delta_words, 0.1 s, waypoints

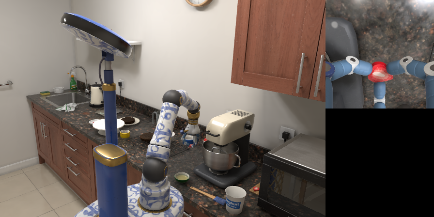R 186 741 1558, -1 100 -2, -20 2 98, 24, tips 0 -21 133, 17 10 133, -17 10 133. Base. Camera 871, 0 31 95, 100 -1 0

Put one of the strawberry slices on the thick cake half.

R right 30 down 2 away 60 tipaway 1 cw 1 close 4t500501499i497499499m503499500 B500500500
